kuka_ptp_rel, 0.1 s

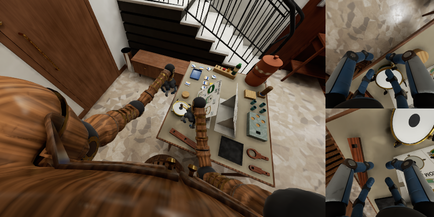R joints -23 4 5 109 0 -113 86, 527 -91 161, 0 0 -100, 38 -92 0, 54, tips 0 -37 178, 37 0 179, 0 37 179, -37 0 179. L joints 12 37 -32 66 19 -97 -162, 781 169 160, 1 0 -100, 100 1 1, 55, tips 0 37 179, 38 0 179, 0 -38 179, -38 0 179. Torso joints 540. Base. Camera 102 20 1018, 48 15 -86, 29 -96 0

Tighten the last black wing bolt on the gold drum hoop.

END
